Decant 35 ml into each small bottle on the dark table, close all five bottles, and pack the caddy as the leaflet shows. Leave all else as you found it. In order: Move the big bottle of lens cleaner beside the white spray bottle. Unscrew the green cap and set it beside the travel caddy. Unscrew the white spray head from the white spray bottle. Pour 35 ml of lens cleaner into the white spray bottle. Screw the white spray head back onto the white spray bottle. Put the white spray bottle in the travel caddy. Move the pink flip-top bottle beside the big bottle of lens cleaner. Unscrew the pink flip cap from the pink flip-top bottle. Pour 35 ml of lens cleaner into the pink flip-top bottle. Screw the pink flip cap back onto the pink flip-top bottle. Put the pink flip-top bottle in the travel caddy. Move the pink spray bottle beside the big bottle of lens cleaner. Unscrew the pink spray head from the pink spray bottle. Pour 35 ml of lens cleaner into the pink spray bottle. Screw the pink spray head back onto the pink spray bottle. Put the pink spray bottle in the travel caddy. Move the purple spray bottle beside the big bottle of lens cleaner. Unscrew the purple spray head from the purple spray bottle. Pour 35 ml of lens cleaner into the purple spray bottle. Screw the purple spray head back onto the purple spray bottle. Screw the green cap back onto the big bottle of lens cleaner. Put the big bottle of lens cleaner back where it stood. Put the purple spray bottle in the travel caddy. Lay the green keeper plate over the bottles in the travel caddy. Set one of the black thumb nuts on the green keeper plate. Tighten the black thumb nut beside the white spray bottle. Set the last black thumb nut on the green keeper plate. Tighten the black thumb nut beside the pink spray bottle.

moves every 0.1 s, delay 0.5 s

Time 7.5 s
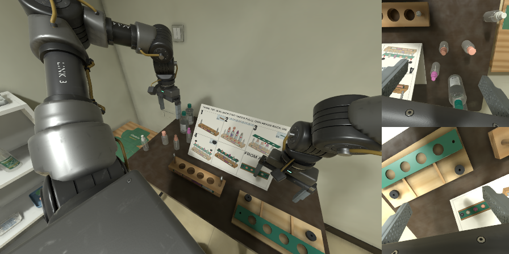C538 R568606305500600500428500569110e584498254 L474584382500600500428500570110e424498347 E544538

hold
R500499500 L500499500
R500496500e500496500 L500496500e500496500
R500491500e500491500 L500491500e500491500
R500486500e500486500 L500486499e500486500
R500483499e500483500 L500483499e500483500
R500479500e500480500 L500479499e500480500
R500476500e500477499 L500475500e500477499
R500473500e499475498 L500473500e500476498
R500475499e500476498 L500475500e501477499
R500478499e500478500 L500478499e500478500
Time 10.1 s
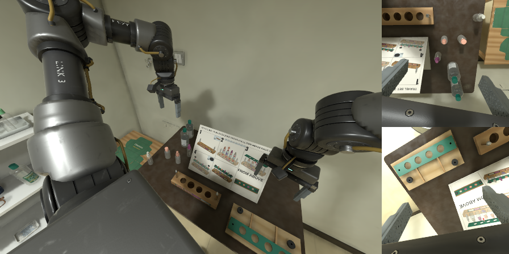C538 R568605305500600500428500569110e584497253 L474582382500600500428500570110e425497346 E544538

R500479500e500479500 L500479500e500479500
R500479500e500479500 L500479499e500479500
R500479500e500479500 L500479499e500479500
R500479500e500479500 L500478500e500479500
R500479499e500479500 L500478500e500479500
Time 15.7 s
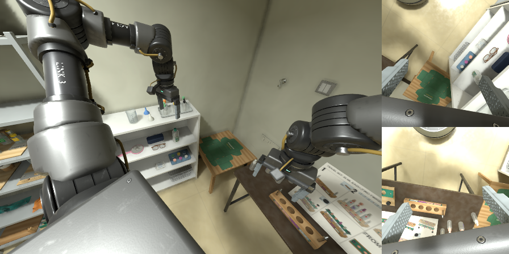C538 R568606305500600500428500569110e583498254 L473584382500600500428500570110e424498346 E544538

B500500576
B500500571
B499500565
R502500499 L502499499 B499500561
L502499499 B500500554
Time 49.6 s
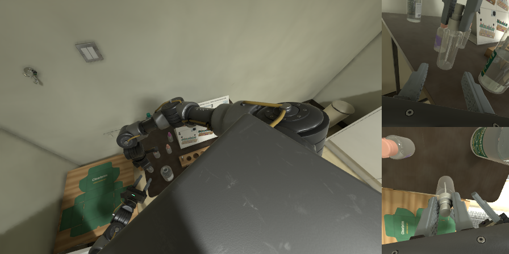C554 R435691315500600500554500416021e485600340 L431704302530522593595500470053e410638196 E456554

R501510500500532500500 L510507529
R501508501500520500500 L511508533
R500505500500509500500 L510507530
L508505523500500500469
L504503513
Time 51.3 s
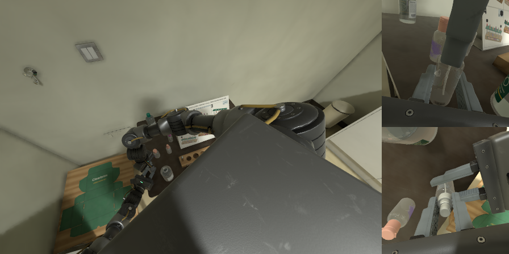C554 R435698316500600500463500407021e488608336 L437708320529521593595500470031e421639216 E456554

R501500500500447499500e489484502
R501500500501446499500
R501500500501447499500
R501500501500447499500
R501500501500447499500
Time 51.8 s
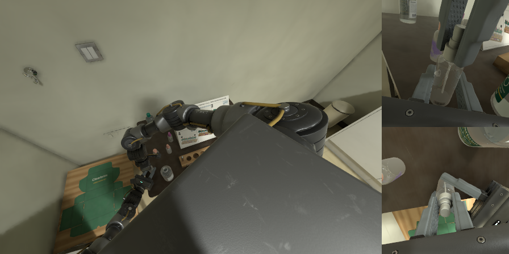C554 R435697315499600500547500411021e485603339 L437708320530521593595500470031e421639216 E456554

R501500501501446500500e487483498
R501500501501447500500
R501500501501447499500
R501500501501447499500
R500500501501446500500e493493497
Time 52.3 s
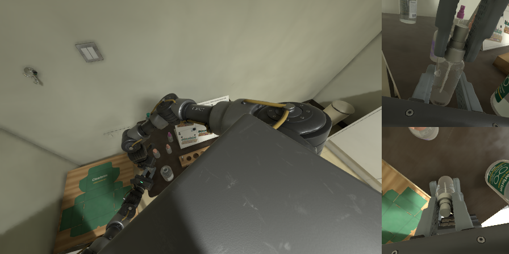C554 R435697315499600499599501487021e481595340 L437708320530521593595500470031e421639217 E456554

R501500501501446500500e496499498
R501500501501447500500e499501499
R501500501501447500500e499501499
R500500501501447500500e500503499
R500500501501447500500e500502499
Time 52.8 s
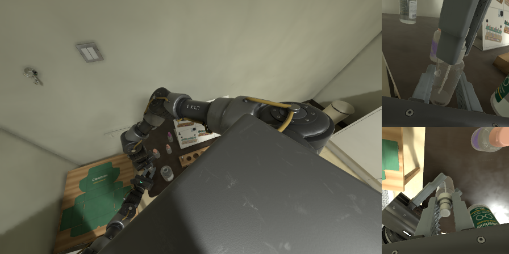C554 R435698315499600499561501579021e475587339 L437709320530521593595500469031e421639217 E456554

R500500501501447500500e499500499
R500500501501447500500e499500499
R500500500501447500500e500501499
R500500500501446500500e500499499
R500500500501450500510e499499499
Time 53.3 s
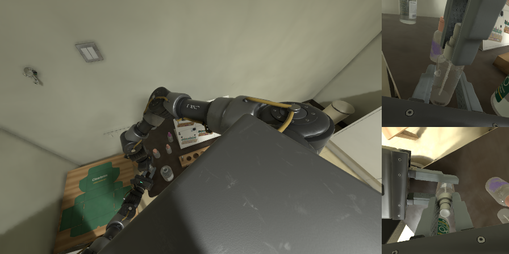C554 R435697315500600499479501598021e475587339 L437708320530521593595500470031e421639217 E456554

R501500500500468500500
R500500500500488500500
hold
R499500500500504500500
R500500500500522500500
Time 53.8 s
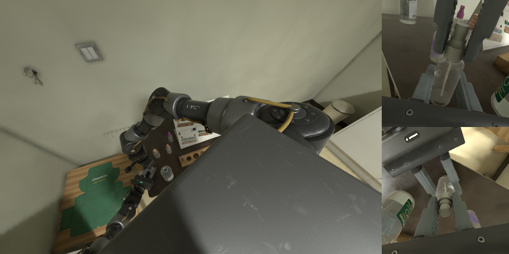C554 R435697315500600500405500532024e475587339 L437708320530521593595500470031e421639216 E456554

R500500500500543500500
R500500500501554500500
R500500501501557500500
R500500500500557500500
R500501500500557500500
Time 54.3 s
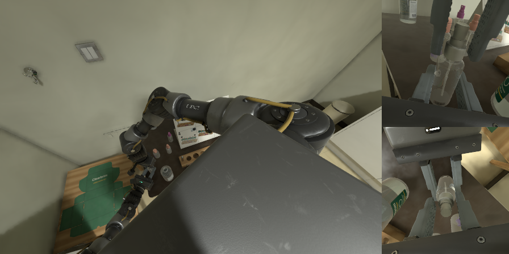C554 R435697315500600500404500527031e475587339 L436708320530521593595500470031e421639216 E456554

R500501500500556500500
R500500500500557500500
R500500500500556500500
R500500500501556500500
R500500500501557500500
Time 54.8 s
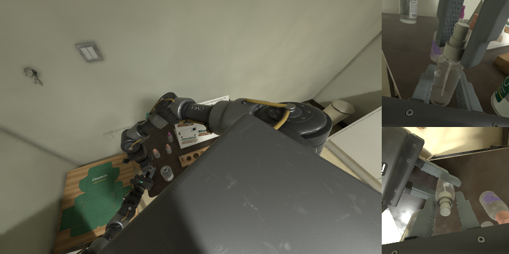C554 R435697316500600500477500597031e481596340 L436708320530521593595500470031e421639216 E456554

R500500500500556500500
R500501500500556500500
R500501500500556500500
R499500499500556500500
R500500500500552500500
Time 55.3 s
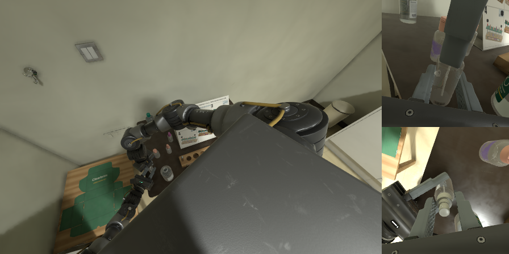C554 R435697316500600500563500578031e485602339 L436708320530521593595500470031e420639216 E456554

R500500500500534500500
R500500500500514500500
hold
R500500500500500500481
hold
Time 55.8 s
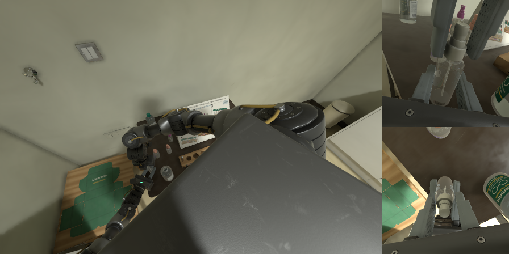C554 R435697315500600500599500489031e489609336 L436708320530521593595500470031e421639216 E456554

hold
hold
hold
hold
hold
hold
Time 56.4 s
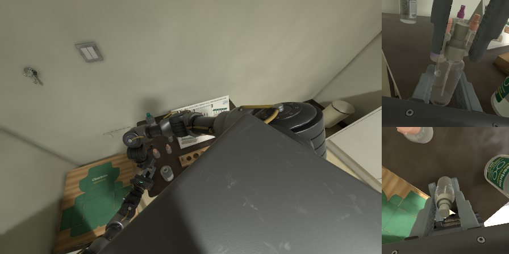C554 R435697316500600500595500468031e490611335 L436708320530521593595500470031e421639216 E456554

R500500500500477499500
R500500500500454499500
R500499500500444500500
R501499500500444500500
R501499500500444499500
R501499500500443499500
R501499500501443499500
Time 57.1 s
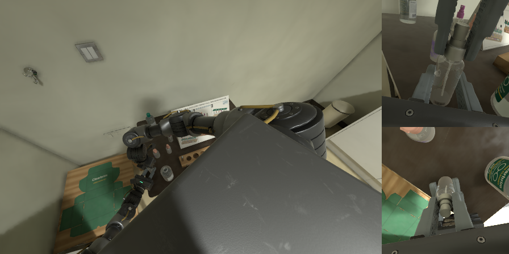C554 R435697316500600500598500479021e490610335 L437708320530521593595500470031e421639216 E456554

R501499500501444499500
R501498500500444499500
R501498501500443499500
R501498501501443500500
R501498500501444500500
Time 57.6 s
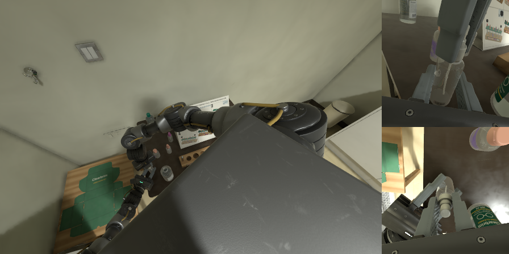C554 R435697315499600500562501578021e486602339 L437708320530521593595500469031e421639216 E456554

R501498500501443499500
R500498500501443499500
R500498501501443499500
R501497501501447500500
R501497501501466500500
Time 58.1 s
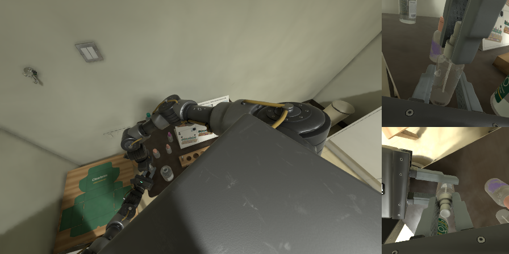C554 R435696315499600499477500597021e482596340 L437708320530521593595500469031e421639216 E456554

hold
R500500500500498499500
hold
hold
R500488500501509500500
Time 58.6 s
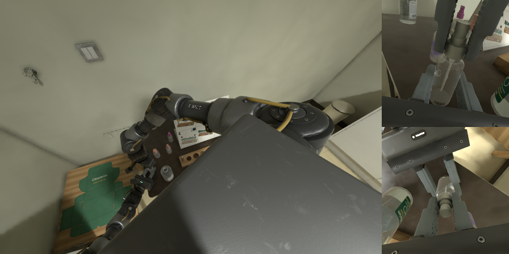C554 R435696315499600500404499526021e476587340 L437708320530522593595500469031e421639216 E456554

R500475500501517500500
R500461501500517500500
R500453501499514500500
R500450502500511500500
R499454506500510500500 L500501500499500500519
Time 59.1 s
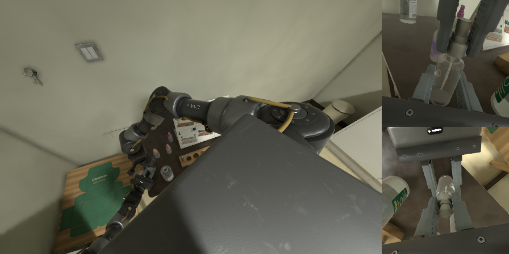C554 R435695315500600500403500523021e476586340 L437708320530521593595500469031e421639216 E456554

R497467517500516499500
R496483530500525499500
R495496543500534500500
R494503551500539500500
R494511554500543500500
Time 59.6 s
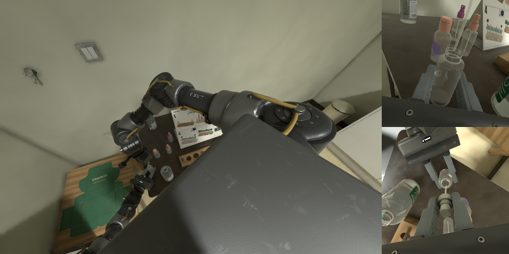C554 R435676316499600500411499546021e477576347 L436708320530522593595500470031e421639216 E456554

R493517552500545500500 L500499498
R494524546501542501500 L497497490
R494527541501540501500 L494495481
R496526530501532500500 L492493472
R497520519501522500500 L494491467501500500532
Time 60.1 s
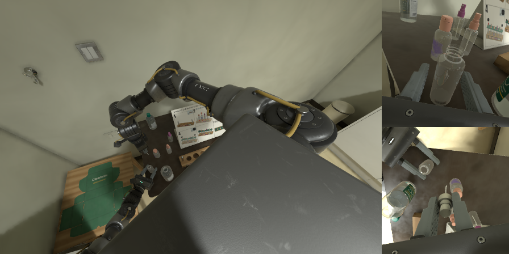C554 R433668335500600500449500586021e484572354 L436708320530522593595500470050e420639216 E456554

R498511509501511500500 L504491469
L518490476
L533489482
L542489484500500500500
L544490486
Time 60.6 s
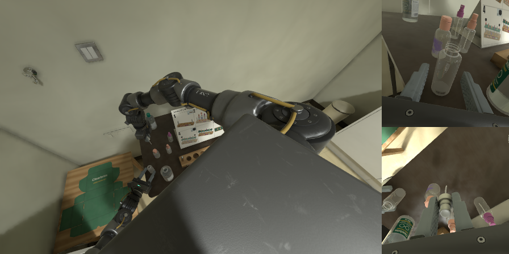C554 R431679355500600499511501599021e483581350 L434707313530523593595500470050e415639207 E456554

L540490487
L532492489
L523495492
L512497497
hold
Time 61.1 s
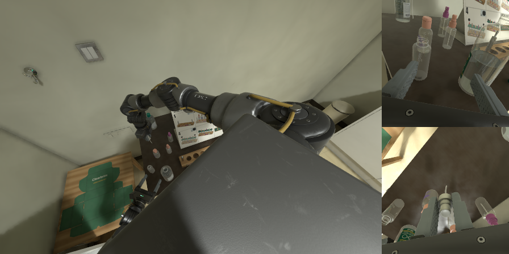C554 R430682358500600500521500598021e482583348 L447701300529522593595500470082e415640190 E456554

L500500500
hold
hold
hold
L503502509
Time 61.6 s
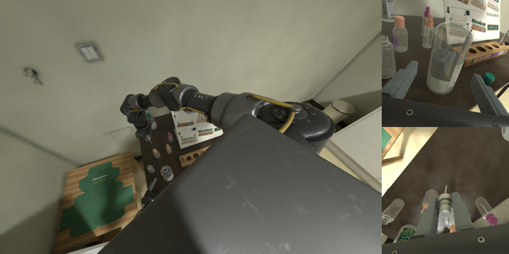C554 R430682358500600500521500598021e482583348 L460698296529522593595500470082e419642186 E456554

L506505520
L509506529
L509507531
L509506527
L507505521
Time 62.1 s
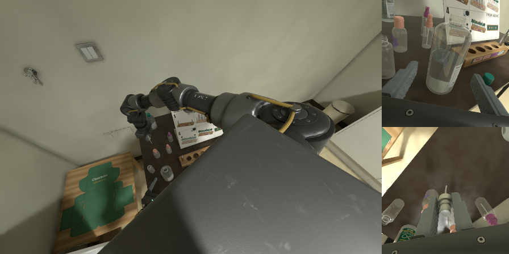C554 R430682358500600500521500598021e482583349 L460699297529522593595500470082e420642187 E456554

L503502511
L501500504
hold
L500500500500500500474
hold
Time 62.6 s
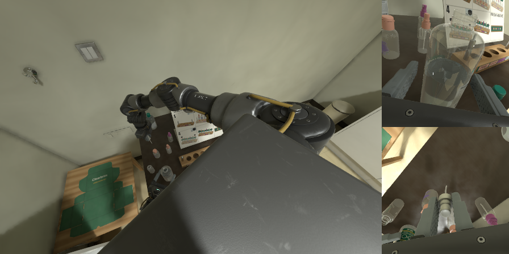C554 R430682357500600500521500598021e482583348 L464702310530522593595500470082e427644201 E456554

hold
hold
hold
hold
L500500499500500500494
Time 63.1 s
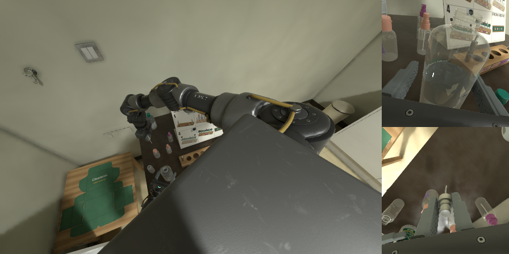C554 R430682358500600500521500598021e482583348 L465702312529522593595500470074e427644202 E456554

hold
hold
hold
hold
L500492500498500493500
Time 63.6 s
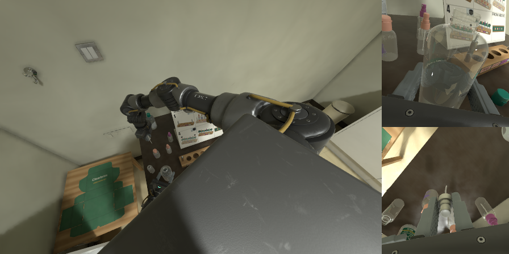C554 R430682358500600500521500598021e482583348 L465702311529522593595500470062e427643202 E456554

L500484500496500486500
R500500500 L499482501494500481500
L498487501494500480500
L497491501494500479500
L496493501493500478500e499499498
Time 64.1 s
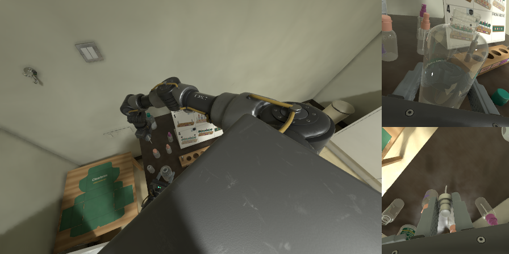C554 R430682358500600500521500598021e482583348 L465702311530522593595499470062e427643202 E456554

L496493501493500478500e499499500
L497494501493500478500
L496495501494500478500
L496496502494500479500
L496498502494500479500
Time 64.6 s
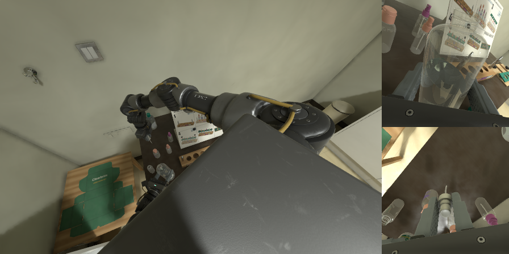C554 R430682358500600500521500598021e482583348 L463695312538520590587459473062e423643199 E456554

L496501502493500480500
L496504501494500481500
L496506501494500481500
L496507501494500480500
L496506501494500482500
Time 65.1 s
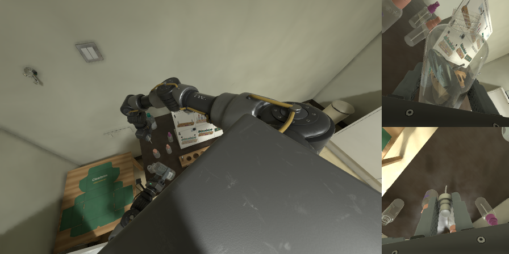C554 R430683358500600500521500598021e482583348 L462693313545515588564426480062e422642201 E456554

L497504501495500485500
L499501501496500488500
L499499500497500489500
L500497500497500491500
L500498500498500494500
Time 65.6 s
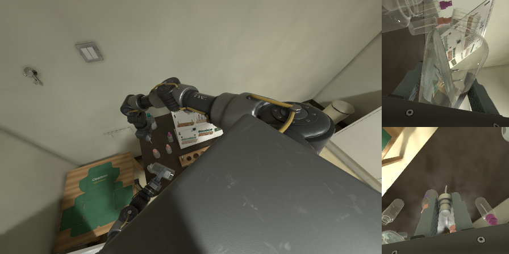C554 R430683358500600500521500598021e482583348 L459696313549508587535407489062e424642207 E456554

hold
hold
hold
hold
hold
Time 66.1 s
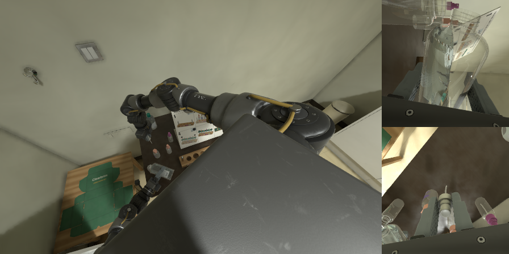C554 R430683358500600500521500598021e482583348 L459696313550505586519402494062e425642209 E456554

hold
hold
hold
hold
hold
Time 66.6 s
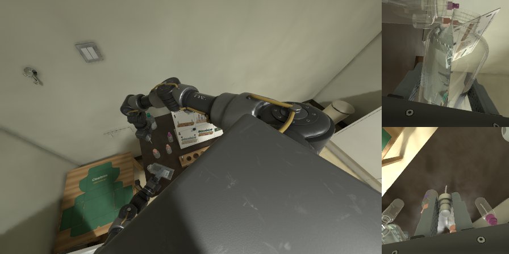C554 R430683358500600500521500598021e482583348 L459696313550504586518402495062e425642209 E456554

hold
L501499500500500499500
L501498500500500498500
L501497500499500498500
L500498500499500498500
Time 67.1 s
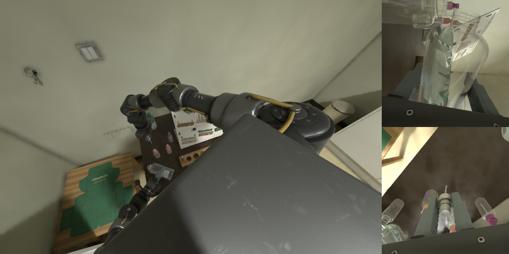C554 R430683358500600500521500598021e482583348 L459696313550504586518402495062e425642209 E456554

L500498499499500498500
L500498500500500498500
hold
L500499500
hold
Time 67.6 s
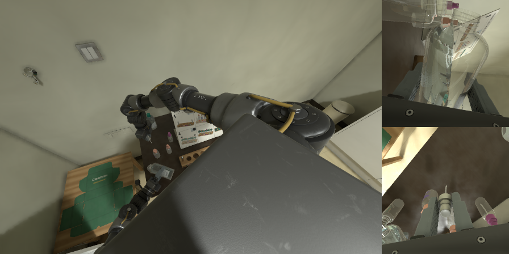C554 R430683358500600500521500598021e482583348 L459695313550504586515401495062e425642209 E456554

hold
hold
hold
hold
L501499500500500499500
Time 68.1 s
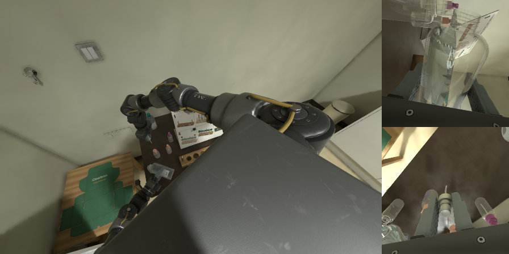C554 R430683358500600500521500598021e482583348 L459695313550503586513401496062e425642209 E456554

hold
L501499499499500499500
L500499499499500499500
hold
L500499500500500499500
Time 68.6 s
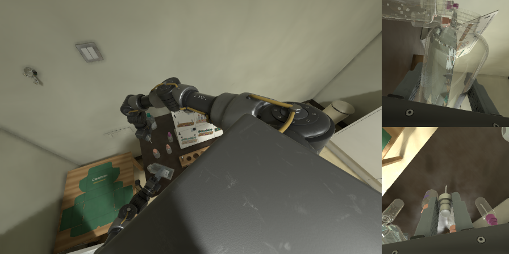C554 R430683358500600500521500598021e482583348 L459695313550503586513401496062e425642209 E456554

hold
hold
hold
hold
hold
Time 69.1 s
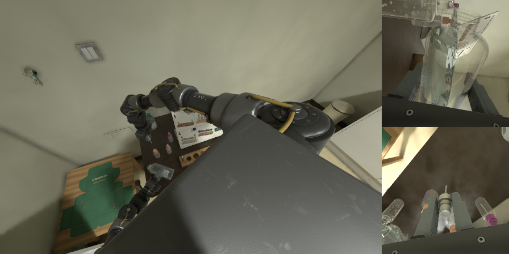C554 R430683358500600500521500598021e482583348 L459695313550503586511401497062e425642209 E456554

hold
hold
hold
hold
hold
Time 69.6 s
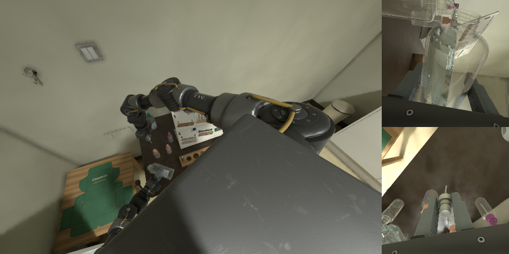C554 R430683358500600500521500598021e482583348 L459695313550503586511401497062e425642209 E456554

hold
hold
hold
hold
hold
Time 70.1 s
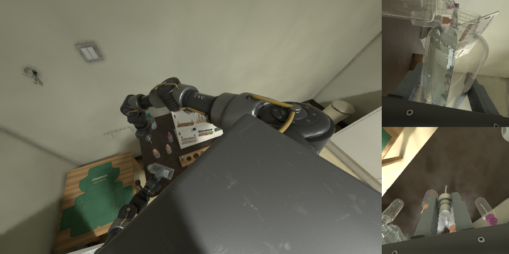C554 R430683358500600500521500598021e482583348 L459695313550503586511401497062e425642209 E456554

hold
hold
hold
hold
hold
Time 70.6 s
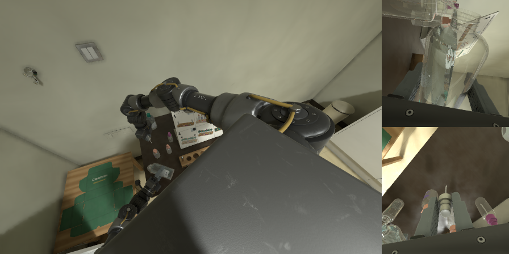C554 R430683358500600500521500598021e482583348 L459695313550503586511401497062e425642209 E456554

hold
L500499500
hold
L500499500
hold
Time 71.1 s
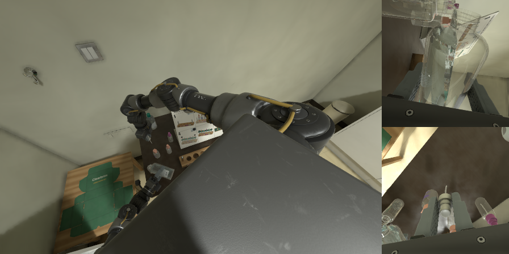C554 R430683358500600500521500598021e482583348 L459695313550503586511401497062e425642209 E456554

hold
hold
hold
hold
L501499500500499499500
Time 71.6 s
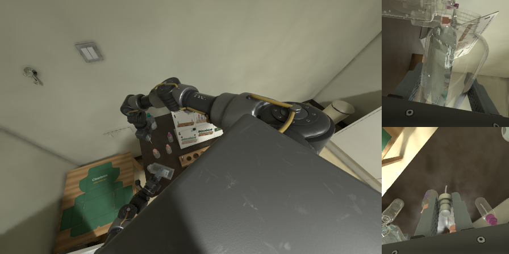C554 R430683358500600500521500598021e482583348 L459695313550503586511401497062e425642209 E456554

hold
L501498500500500499500
hold
hold
hold
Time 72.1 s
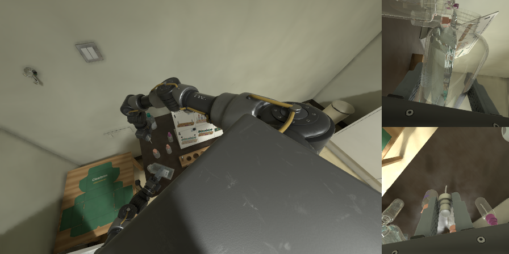C554 R430683358500600500521500598021e482583348 L459695313550503586511401497062e425642209 E456554

hold
hold
hold
hold
L500499499500500499500
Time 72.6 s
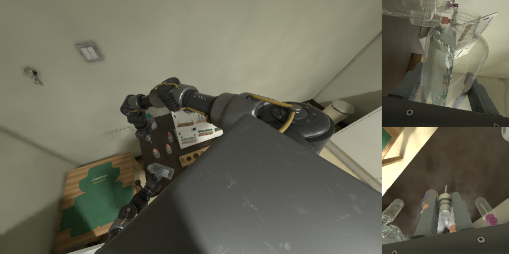C554 R430683358500600500521500598021e482583348 L459694313550502587510401497062e426642208 E456554

hold
hold
hold
hold
hold
